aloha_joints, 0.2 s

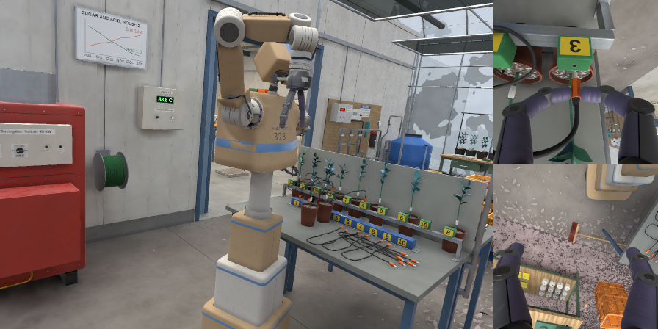R joints -4 146 32 109 -84 59 42, 274 -364 582, 0 0 -100, 0 100 0, 126, tips 0 -74 146, 0 74 147. L joints -50 74 -96 53 51 -28 99, -179 811 169, 12 62 -78, -98 18 -1, 7, tips 0 12 129, 0 -12 131. Torso joints 678. Base. Camera 648 -1255 625, -49 85 -18, 85 52 9
[-0.867, 1.291, -1.667, 0.929, 0.896, -0.495, 1.720, 0.06, 0.000, 0.012, 0.129, 0.000, -0.012, 0.131, -0.078, 2.556, 0.559, 1.901, -1.458, 1.035, 0.739, 1.00, 0.000, -0.074, 0.146, 0.000, 0.074, 0.147, 0.678, 0.000, 0.000, 0.000]

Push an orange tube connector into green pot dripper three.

[-0.865, 1.286, -1.666, 0.920, 0.891, -0.490, 1.723, 0.00, 0.000, 0.001, 0.123, 0.000, 0.008, 0.119, -0.078, 2.556, 0.559, 1.901, -1.458, 1.035, 0.739, 1.00, 0.000, -0.074, 0.146, 0.000, 0.074, 0.147, 0.678, 0.000, 0.000, 0.000]
